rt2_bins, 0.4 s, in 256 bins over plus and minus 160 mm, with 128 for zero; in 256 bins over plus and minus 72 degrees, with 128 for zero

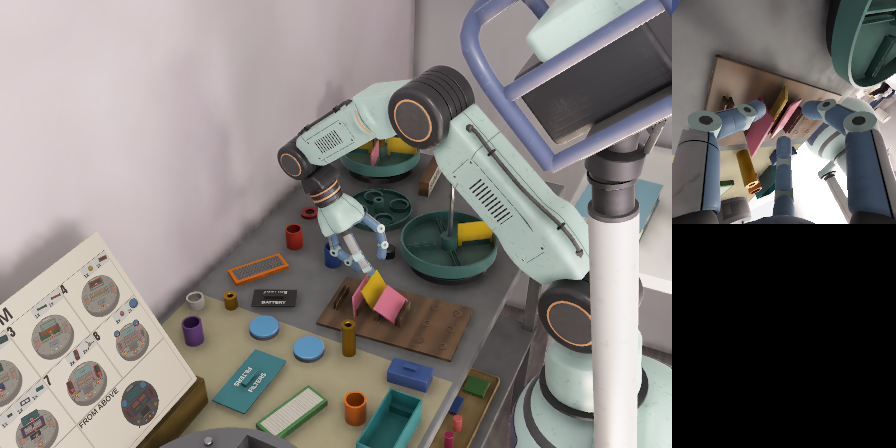R 378 -186 79, -52 5 -85, -85 9 52, 44, tips 0 -30 147, 26 15 146, -26 15 147. Base. Camera -8 947 1025, 30 -76 -58, -94 -35 -3

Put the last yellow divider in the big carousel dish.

0 121 129 114 128 130 130 202 128 135 128 123 125 128 134 125 128 128 128 128
